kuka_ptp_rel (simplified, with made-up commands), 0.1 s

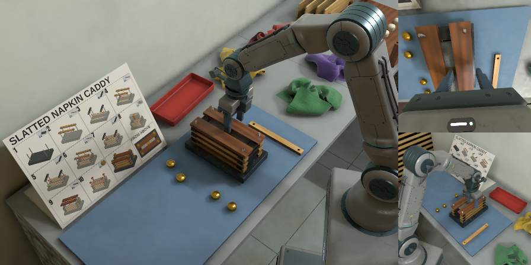R joints 20 22 -4 112 3 45 0, 479 -179 128, 1 0 -100, -43 -90 -1, 54. Torso joints 502. Base. Camera 350 760 1091, 17 -66 -73, -97 -24 0

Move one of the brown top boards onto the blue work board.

PTP_REL {A1 0.09, A2 0.09, A3 -0.01, A4 -0.12, A5 0.02, A6 0.03, A7 -0.10}
GRIP(14.1)
